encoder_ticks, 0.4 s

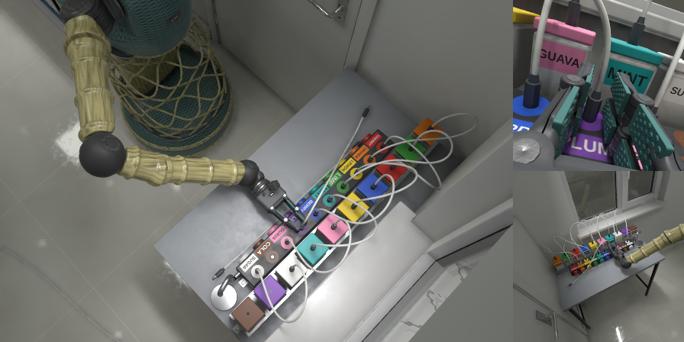R joints 108 35 38 102 -13 68 137, 957 -235 100, 100 -5 1, -5 -100 -1, 22. Torso joints 562. Base. Camera 1115 -548 1630, -23 22 -95, 74 67 -2
3276,2445,2485,3204,1903,2824,3611,22,562,0,0,2048

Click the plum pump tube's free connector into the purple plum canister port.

3289,2463,2473,3269,1897,2869,3603,22,563,0,0,2048
